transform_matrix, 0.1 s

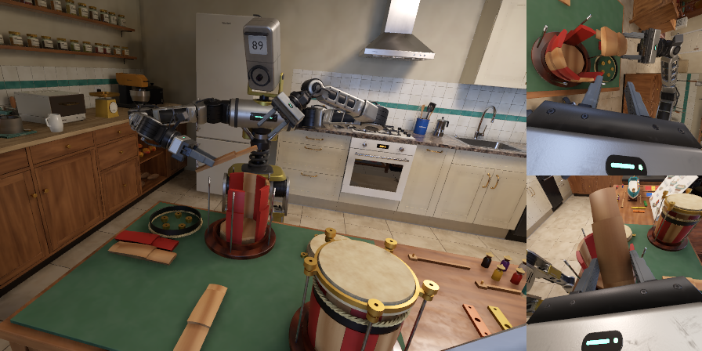R 480 -177 291, 12 91 -41, 98 -4 19, 54. L 397 -10 387, 26 -71 -65, -35 -70 62, 40. Base. Camera 1304 -87 572, -93 8 -36, 6 99 8
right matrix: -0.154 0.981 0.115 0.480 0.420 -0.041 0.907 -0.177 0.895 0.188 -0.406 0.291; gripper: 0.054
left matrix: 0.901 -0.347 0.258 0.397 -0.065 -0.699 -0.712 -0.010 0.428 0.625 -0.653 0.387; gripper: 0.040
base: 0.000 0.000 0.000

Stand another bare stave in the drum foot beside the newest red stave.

right matrix: -0.284 0.958 0.046 0.461 0.320 0.050 0.946 -0.155 0.904 0.284 -0.320 0.310; gripper: 0.044
left matrix: 0.917 -0.289 0.275 0.397 0.018 -0.658 -0.753 -0.002 0.398 0.695 -0.598 0.397
